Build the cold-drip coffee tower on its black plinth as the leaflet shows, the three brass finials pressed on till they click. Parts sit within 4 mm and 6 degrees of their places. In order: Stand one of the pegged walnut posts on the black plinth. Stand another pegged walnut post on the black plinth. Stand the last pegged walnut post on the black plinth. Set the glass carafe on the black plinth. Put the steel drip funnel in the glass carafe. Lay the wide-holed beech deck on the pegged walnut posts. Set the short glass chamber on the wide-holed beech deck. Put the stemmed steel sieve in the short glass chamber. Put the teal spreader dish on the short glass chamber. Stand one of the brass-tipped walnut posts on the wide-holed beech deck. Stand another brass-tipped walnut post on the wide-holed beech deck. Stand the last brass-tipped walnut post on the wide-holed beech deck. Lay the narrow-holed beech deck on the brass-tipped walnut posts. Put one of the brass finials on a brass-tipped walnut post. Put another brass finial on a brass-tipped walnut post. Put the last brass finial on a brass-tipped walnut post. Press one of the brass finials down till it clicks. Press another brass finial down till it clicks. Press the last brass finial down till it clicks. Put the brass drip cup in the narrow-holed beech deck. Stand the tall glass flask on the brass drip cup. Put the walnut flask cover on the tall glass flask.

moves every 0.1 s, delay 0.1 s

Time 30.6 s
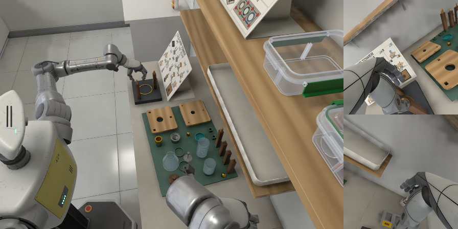C552 R540668294500600500600500501104t509490633i525612635m507613635r489613631e475653225 L454744513506600501403507475044t514480634i525419636m507419636r489457571e343702477

L543502466500499500500
L544506468
L544508469
L543509469
L543510469
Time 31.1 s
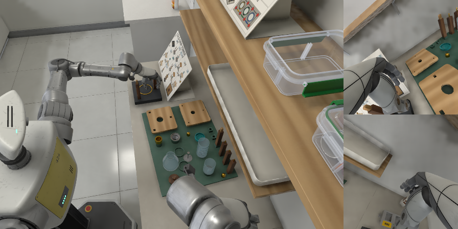C552 R540668295500600500600500501104t509490633i525612635m507613635r489613631e475653225 L478747497506600501404506474044t514480634i525419636m507419636r489457571e360703484

L544510470
L544509470
L544509470500500499500
L544508469
L544508469
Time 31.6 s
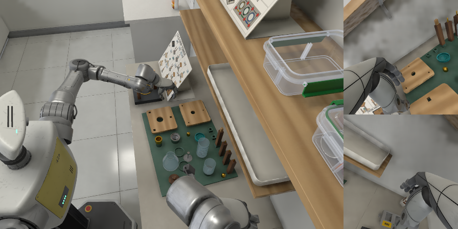C552 R540668295500600500600500501104t509490633i525612635m507613635r489613631e475653225 L501753483505600502404506474044t514480634i525419636m507419636r489457571e383706488

L544507468500500499500
L544507468
L544507467500500499500
L544507468
L544507468
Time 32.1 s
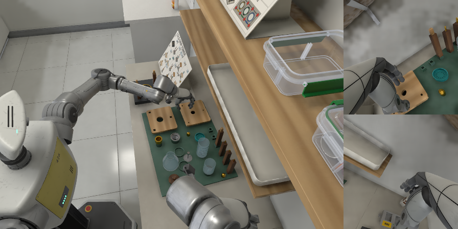C552 R540668295500600500600500501104t509490633i525612635m507613635r489613631e475653225 L525757467506600502404506474044t514480634i525419636m507419636r489457571e409717483

L544508468500500499500
L544509468
L544509469
L544509469
L542510470
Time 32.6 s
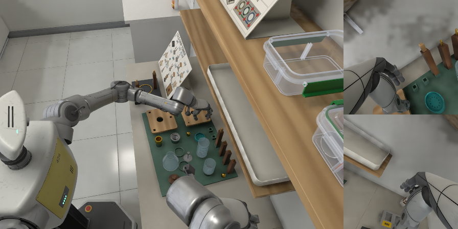C552 R540668294500600500600500501104t509490633i525612635m507613635r489613631e475653225 L549762452506600502404506474044t514480634i525419636m507419636r489457571e434727470

L539509472
L533507476
L524505482
L514504489
hold
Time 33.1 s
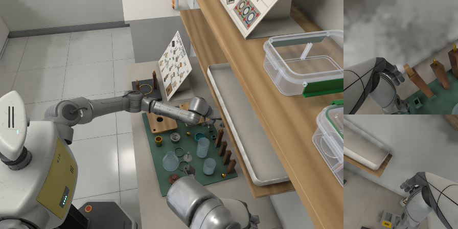C552 R540668294500600500600500501104t509490633i525612635m507613635r489613631e475653225 L567766440506600502404506474044t514480634i525419636m507419636r489457571e452730456

L500500499
hold
hold
L501500492500499499500t501496500i500504500m500504500
L502501485t501494500i500506500m500506500
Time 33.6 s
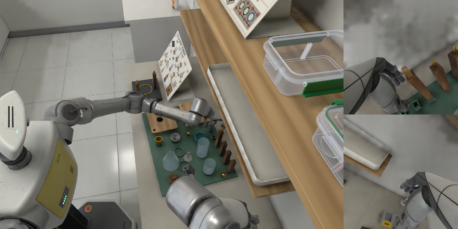C552 R540668294500600500600500501104t509490633i525612635m507613635r489613631e475653225 L568766439507600502404507473043t514479634i525420636m507420636r489457571e454730454

L503502482i500506500m500506500
L503502482t501495500i500506500m500506500
L503502483t501496500
L503501485t500497499m500502499
L501500491t501491498i500505499m500505498r500499498
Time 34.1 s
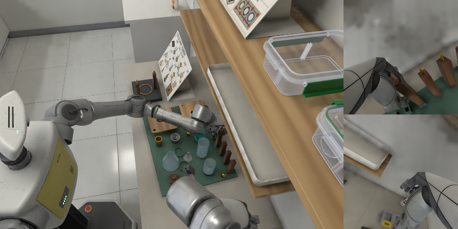C552 R540668294500600500600500501104t509490633i525612635m507613635r489613631e475653225 L570768431507600502404507473027t515472634i525428636m507428636r489457571e457732449

Lt500499500i500501500m499500500r500500501
Li500499500m500499501r500500501
hold
Lm500499500
hold
Lt500497500i500504500m500504500
Lt501496500i500505500m500505500
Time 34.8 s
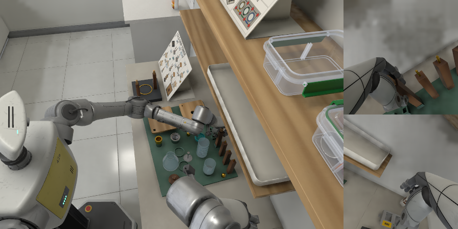C552 R540668294500600500600500501104t509490633i525612635m507613635r489613631e475653225 L570768430507600502404507473025t515470634i525429635m507429635r489457571e457732448

Lt501496500i500505500m500505500
Lt500501500m500501500
Lt501493498i499503499m500503498r500500499
Lt501485496i499506498m500507497r500500497
Lt502479493i499508497m500509496
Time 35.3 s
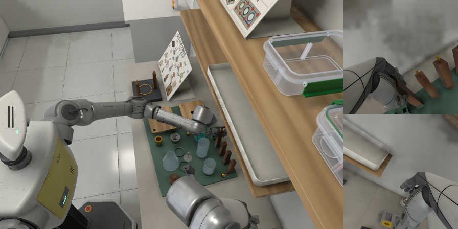C552 R540668294500600500600500501104t509490633i525612635m507613635r489613631e475653225 L570768430507600502404507473018t516468634i525433636m507433635r489457571e457732448

Lt502480494i499509497r500500497
L499495499t502481494i499510497m499510496r500500497
L499490499t502481494r500500497e504494501
L499486500t502481494r500500497e505492502
L499484500t502481494r500499497e505492501
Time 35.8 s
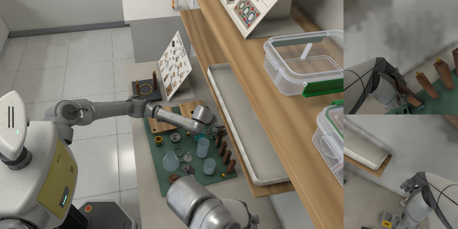C552 R540668294500600500600500501104t509490633i525612635m507613635r489613631e475653225 L570766429507600502404508473017t516466634i526434635m507433635r489456566e458732449

L499486500t502481494r500499497
Lt502481494i498509497r500499497
Lt502481494
Lt502481494r500499498
Lt502481494r500498499
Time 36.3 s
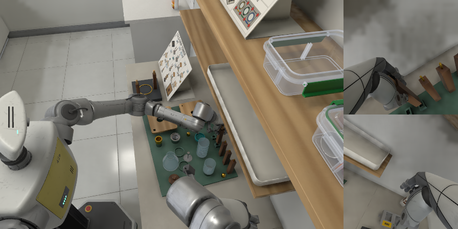C552 R540668294500600500600500501104t509490633i525612635m507613635r489613631e475653225 L570762430507600502404507473017t516467634i525434635m507434635r489455561e459729450

L494497503t502481494
L487495511t502481494m499509497
L477494521t502481494
L468492530t501481494
L462492536t501481494m500509496
L460492539t501481494
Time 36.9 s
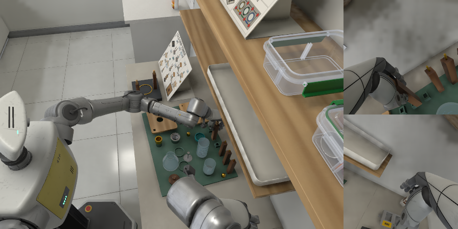C552 R540668294500600500600500501104t509490633i525612635m507613635r489613631e475653225 L562760437508600502404508473017t516467634i525433635m506434635r489453560e451730457

L459493539t501481494
L458494539500501501500t501481494
L458494538t501480494e458485530
L457494538t501481494
L457494538499501500500t501481494
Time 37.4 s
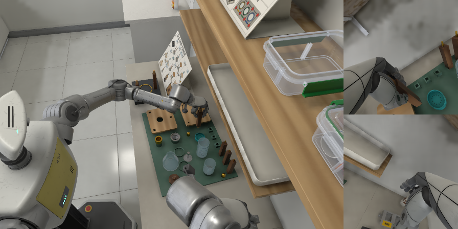C552 R540668294500600500600500501104t509490633i525612635m507613635r489613631e475653225 L541757457507600502404508474017t516467634i525434635m507434635r489453560e428725474

L457495538t501481494
L457495537500501501500t501480494
L457494537500501501500t501480494
L457494537500502501500t501481494
L457494537t501481494
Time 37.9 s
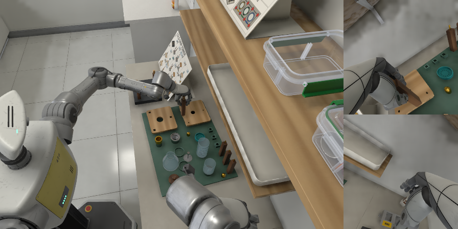C552 R540668295500600500600500501104t509490633i525612635m507613635r489613631e475653225 L519755477507600501403507475017t516467634i525434635m507434635r489453560e403714485

L457494536500501501500t501481494
L457495536t501481494
L457495536500501500500t501480494
L457495537500501500500t501480494
L457496537500501501500t501481494
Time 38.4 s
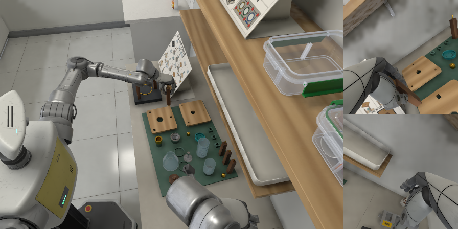C552 R540668294500600500600500501104t509490633i525612635m507613635r489613631e475653225 L496752496507600500403507478017t516467634i525434635m507434635r489453560e379702488

L457497537500501501500t501481494
L458498537500501501500t501480493
L458498538t501480493
L459500539500501501500t501481494
L459501539t501481494
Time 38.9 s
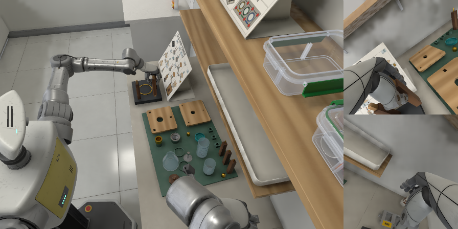C552 R540668294500600500600500501104t509490633i525612635m507613635r489613631e475653225 L474751515507600500402507480017t516466634i525433635m507434635r489453560e362698485

L460502540t500481494
L461503541t500481494
L463504542501501500500t500481494
L464505543t500481494
L468507540t500481494
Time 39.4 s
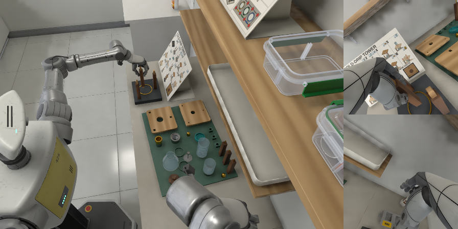C552 R540668294500600500600500501104t509490633i525612635m507613635r489613631e475653225 L454753537507600499402507481017t516466634i525433635m507434635r489453560e355699483

L473509536500500501500t500481494
L481512526t500481494
L490514512t500481494
L497512502t500481494
L499505499t500481494
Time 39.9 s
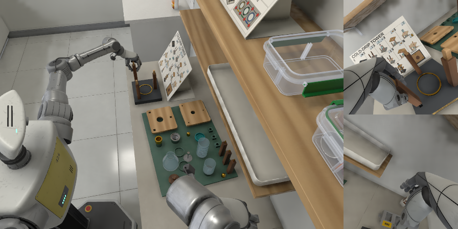C552 R540668295500600500600500501104t509490633i525612635m507613635r489613631e475653225 L442760552507600499402506482017t516466634i525433635m507434635r489453560e359704483

L499500498t500481494
Lt500481494
Lt500481494
L499499499501500500500t500481494
L500501499502499501500t500481494
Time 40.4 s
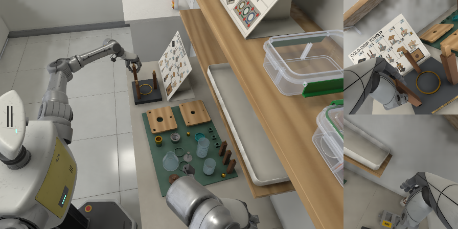C552 R540668294500600500600500501104t509490633i525612635m507613635r489613631e475653225 L442761552506600499402506481017t516466634i525433635m507434635r489453560e359705483

L500503499t500481494e501497501
L500503499t500481494
L499504499t500481494
L499505499t500481494
L499506499t500481494
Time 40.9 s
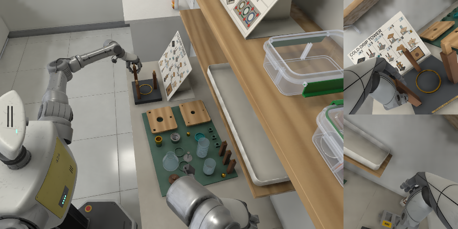C552 R540668294500600500600500501104t509490633i525612635m507613635r489613631e475653225 L442763552505600501402505481017t516466634i525433635m507434635r489453560e359704483

L499508499t500481494
L499507499t500481494
Lt500481494
Lt500481494
Lt500481494
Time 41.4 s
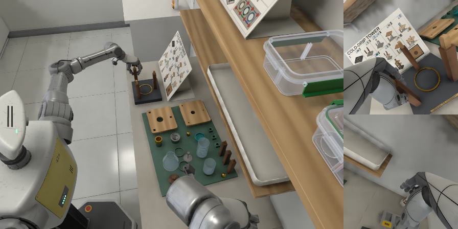C552 R540668295500600500600500501104t509490633i525612635m507613635r489613631e475653225 L442767552505600501402505481017t516466634i525433635m507434635r489453560e360706483

Lt500481494
Lt500490497i499505498m500504498
Lt500500501i500501500m500501500
L499498499t500501500i500499500m500499500
L499497499
Lt500500499i500499500m500499500
L499497499i500499500m500499500
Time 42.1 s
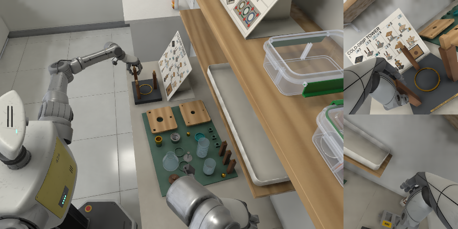C552 R540668294500600500600500501104t509490633i525612635m507613635r489613631e475653225 L442767552505600501402505481020t515469635i525432635m507432636r489453560e359706483

L499491499t499504500i500495500m500495500
L499481498t499508500i500492500m500492500r500502505
L499469498t498510500i500490500m500490500r500503507
L498459499t498510500i500489500m500489500r500503507
L501457493t498510500i500489500m500489500r500501505
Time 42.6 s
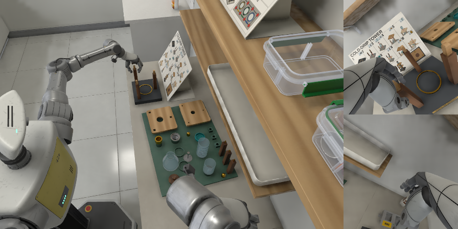C552 R540668295500600500600500501104t509490633i525612635m507613635r489613631e475653225 L442760552505600501402505481036t514476634i525424636m507423636r489455565e358703483

L504463482t498510500i500489500m500489500r500500504e490480500
L509473468t498510500i500490500m500490500e486483498
L513483455e483491495
L516492446499501500500e486510493
L518496444499502500500e489514493
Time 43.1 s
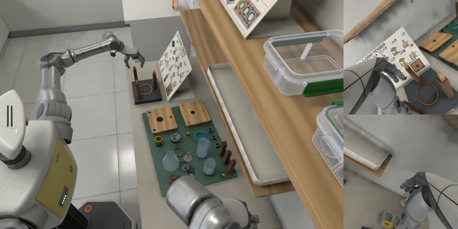C552 R540668294500600500600500501104t509490633i525612635m507613635r489613631e475653225 L446744541505600502402505481068t512491634i525407636m507407636r489456571e351695482

L519499445499502500500
L519501445500502501500
L520503445500503500500
L520504444499504500500
L520505445499504500500
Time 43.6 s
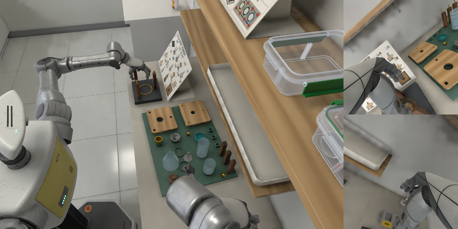C552 R540668295500600500600500501104t509490633i525612635m507613635r489613631e475653225 L457744513504600502401504484070t512492634i525407636m507406636r489456571e347698480

L520506446499503500500
L520507446499503500500
L520508445499504501500
L520508446499504501500
L520509446500504500500
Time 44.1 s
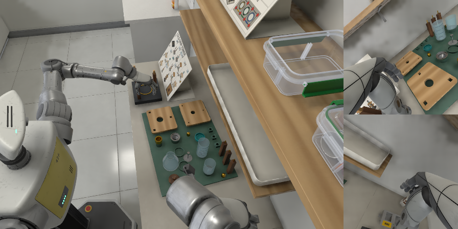C552 R540668295500600500600500501104t509490633i525612635m507613635r489613631e475653225 L468748485503600501401503490070t512492634i525407636m507406636r489456571e353702482

L519509446500504500500
L519509446499503500500
L519509446499503501500
L519509446499503501500
L519509447499504500500
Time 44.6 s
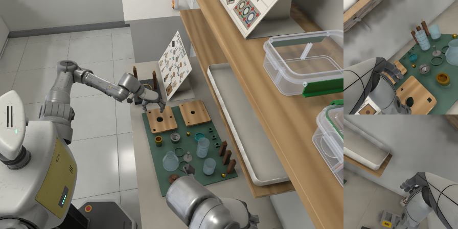C552 R540668294500600500600500501104t509490633i525612635m507613635r489613631e475653225 L480753457501600501400501496070t512492634i525407636m507406636r489456571e370707485

L519510446499504500500
L519511446
L519510446500502500500
L519511446500503500500
L519511446
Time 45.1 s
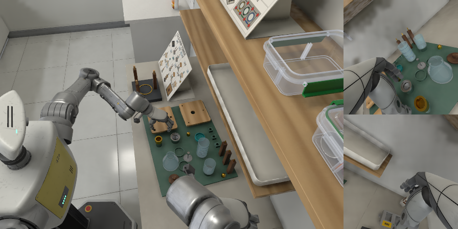C552 R540668295500600500600500501104t509490633i525612635m507613635r489613631e475653225 L490759430500600501400500500070t512492634i525407636m507406636r489456571e394720483

L519511447499502500500
L518510450
L515509457
L510507468
L506504480
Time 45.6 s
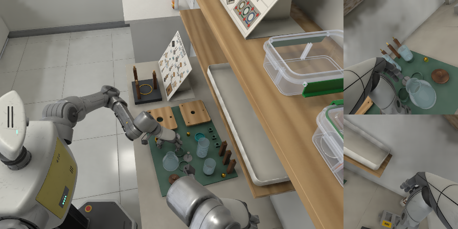C552 R540668294500600500600500501104t509490633i525612635m507613635r489613631e475653225 L501765404500600500400500503070t512492634i525407636m507406636r489456571e418739469

L502501492
hold
hold
hold
hold
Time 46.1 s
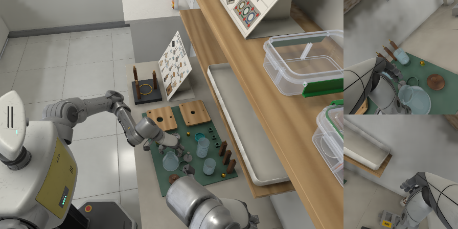C552 R540668294500600500600500501104t509490633i525612635m507613635r489613631e475653225 L503766399500600500400500503070t512492634i525407636m507406636r489456571e422742465

L499499501
hold
hold
hold
L498507499t500498500i500503500m500504500
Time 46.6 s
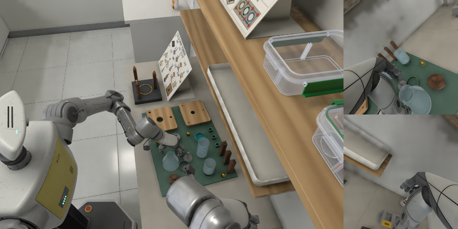C552 R540668294500600500600500501104t509490633i525612635m507613635r489613631e475653225 L503766400500600500400500503070t512492634i525407636m507406636r489456571e422741466

L498514499t501494500i500504500m500505500
L499517499t501491500i500504500m500505500
L499515500t501497500i500505500m500505500
L499509500t501497500i500505500m500505500
Lt500501500i500500499m500501500
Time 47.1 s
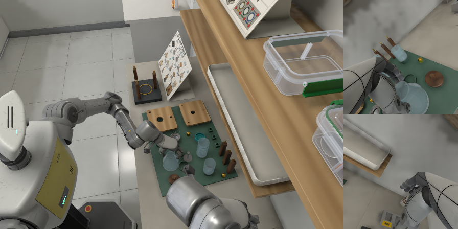C552 R540668294500600500600500501104t509490633i525612635m507613635r489613631e475653225 L503773400500600500400500503055t513486634i525414636m507414636r489456571e419744465

Lt500494499i500502500m500503499r500500499
Lt500499500m500501500r500500501
Lt500499500i500501501m500502500r500500501
Li500501500m500499500
L499499499t500499500
hold
L499499499
Lm500501500
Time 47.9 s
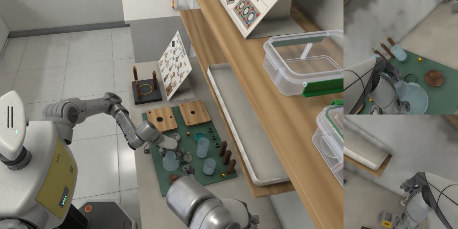C552 R540668294500600500600500501104t509490633i525612635m507613635r489613631e475653225 L503773399500600500400500503051t513483634i525416635m507416635r489456572e419745464

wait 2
Lt501497500i500504500m500503500
Lt501495500i500505500m500505500
Li500505500m500505500
Lt501496500i500505500m500501500
Lt500499500i500501500m500501500
Lt500493499i500503499m500504499r500500498
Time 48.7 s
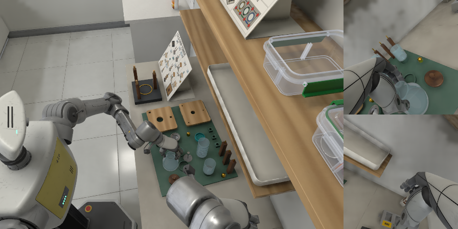C552 R540668294500600500600500501104t509490633i525612635m507613635r489613631e475653225 L503773399500600500400500503043t514480634i526421636m507419636r489456572e419745464

Lt501486498i499506499m500507498r500500497
Lt501482496i499508498m500509497r500500497
L499496500t501483497r500500497
L499489500t501482496i499509498m499510497r500500497
L499483499t501483497m499510498r500500497
L499480499t501482496m500509498r500500497
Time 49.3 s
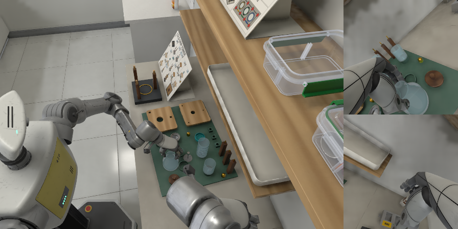C552 R540668294500600500600500501104t509490633i525612635m507613635r489613631e475653225 L503772400500600500400500503041t514478634i525421635m507420635r489456567e419744465

L499482499t501482496r500499497
Lt501482496r500499497
Lt501482496r500499497
L499499500t501482496
Lt501482496r500499498
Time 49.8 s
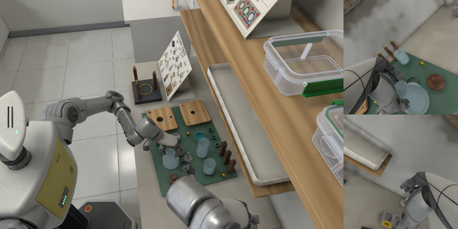C552 R540668294500600500600500501104t509490633i525612635m507613635r489613631e475653225 L503766399500600500400500503041t514478634i525422635m507420635r489455562e422742465

L498495505t501482496
L496489513t501482496r500499499
L494482524t501482496
L492476535500498500500t501482496
L489473543500496500500t501482496e477466529
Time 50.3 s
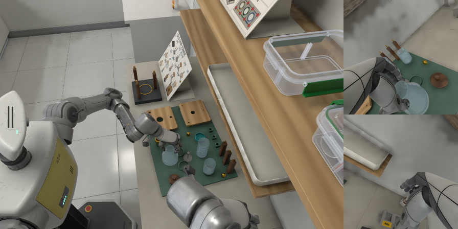C552 R540668294500600500600500501104t509490633i525612635m507613635r489613631e475653225 L501762405500600500400500503041t514478634i525422635m507420635r489454560e419738469

L487474548500495500500t501482496
L487475549501494500500t501482496
L486478550501492500500t501482496
L485480551501490500500t501482496
L485482551500489500500t501482496
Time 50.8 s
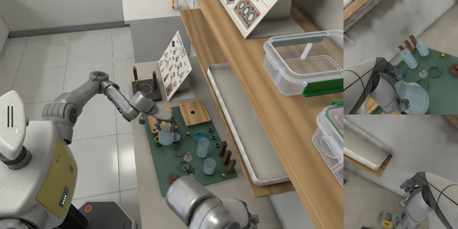C552 R540668294500600500600500501104t509490633i525612635m507613635r489613631e475653225 L495750429500600500400500494041t514478634i525421635m507420635r489454560e403720483

L485483551500489500500t501482496
L484484552501488501500t501482496
L484485552501486501500t501482496
L484486552501485500500t501482496
L484486552501484500500t501482496
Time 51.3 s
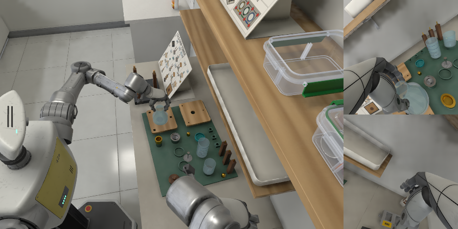C552 R540668295500600500600500501104t509490633i525612635m507613635r489613631e475653225 L487742456500600500404500473041t514478634i525421635m507420635r489454560e383709487

L483486552502483500500t501482496i499509499
L483487552502483501500t500482496
L484487552501483501500t500483496
L484487553501482501500t500482496
L484487553501482500500t500482496
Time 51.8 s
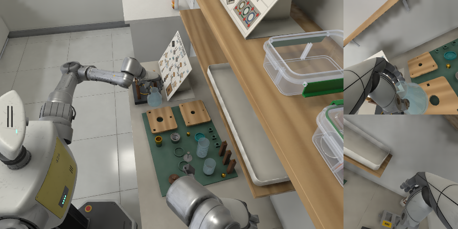C552 R540668294500600500600500501104t509490633i525612635m507613635r489613631e475653225 L479735484500600500416500446041t514478634i526422636m507420635r489454560e372709486

L483487552501483500500t500482496
L483487552502483501500t500482496
L482487552502483501500t500482496
L481488552501485501500t500482496
L480489551501487500500t500482496
